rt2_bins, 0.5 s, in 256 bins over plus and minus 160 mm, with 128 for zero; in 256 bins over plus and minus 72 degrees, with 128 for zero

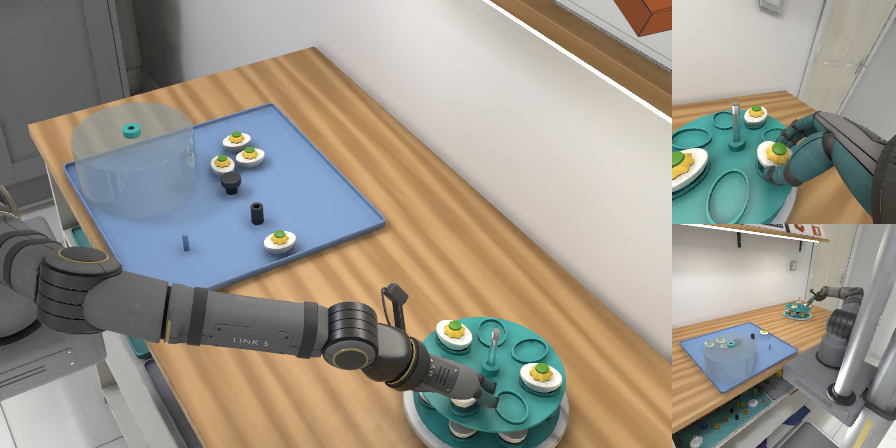R 545 -458 103, 49 25 -83, 51 -86 4, 32, tips 13 16 105, 20 61 105, 5 61 106. Base. Camera 12 -1044 1021, 38 67 -64, 87 -50 0

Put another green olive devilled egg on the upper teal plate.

0 128 128 123 128 128 128 164 128 128 128 128 128 128 128 128 128 128 128 128
